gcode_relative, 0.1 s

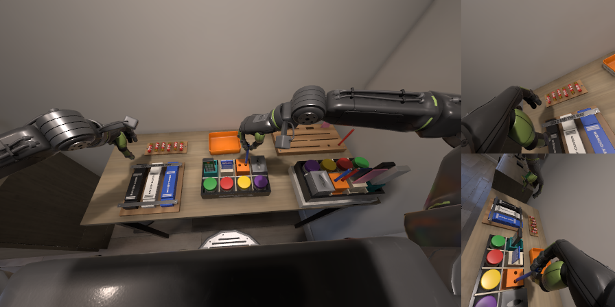R 397 -82 212, 1 4 -100, 50 87 4, 0, tips 15 38 124, 24 51 125, 7 55 126, -10 41 60, -20 38 55. L 423 312 201, 0 0 -100, -97 -25 0, 57, tips 15 -10 124, 24 -83 126, 7 -83 125, -10 -41 66, -22 -39 60. Base. Head -3 56. Camera 94 -3 620, 56 -3 -83, -6 -100 0

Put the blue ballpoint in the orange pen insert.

T1 G91 G1 X0.2 Y0.2 Z-1.0 A0.5 B-0.5 C0.0 S0.0
